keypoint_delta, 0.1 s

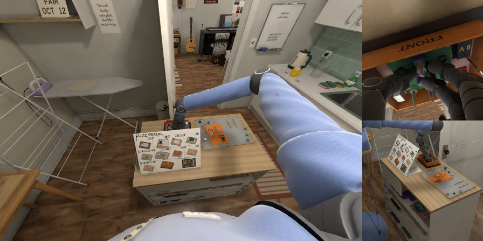R -24 811 672, -5 91 41, -94 -17 28, 12, tips 0 -21 176, 15 19 178, -15 8 177. Base. Camera 863, 0 73 68, 100 0 0

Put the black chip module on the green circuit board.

R501498507493504489502506487t500501500i500499500m500500500 B500500500
